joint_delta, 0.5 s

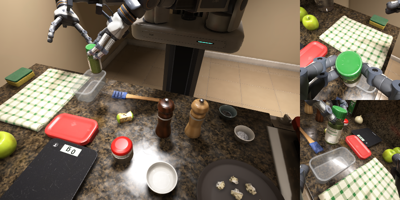R joints 51 94 27 63 -91 -23, 505 -381 187, 70 55 -46, 71 -58 39, 126, tips 0 -75 146, 12 74 147, -12 74 147. L joints -31 100 84 26 -59 55, 567 -243 200, 37 -65 -66, -87 -49 0, 31, tips 0 24 145, 12 -26 147, -12 -23 146. Torso joints 677. Camera 1034 104 493, -69 -21 -69, -30 95 1

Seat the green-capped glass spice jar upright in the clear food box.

L456465520478552529485t500487495i500513496m500509498
